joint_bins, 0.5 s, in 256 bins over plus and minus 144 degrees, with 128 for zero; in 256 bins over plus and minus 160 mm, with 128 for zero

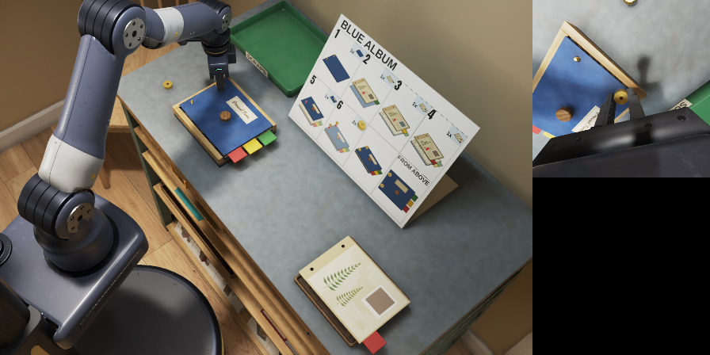R joints 1 50 70 0 60 -129, 596 -6 66, 0 0 -100, 79 62 0, 23. Torso joints 518. Base. Camera -197 -645 1196, 45 29 -84, 52 -85 -1

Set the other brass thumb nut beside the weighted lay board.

128 128 128 128 128 110 89 128 128 128 128
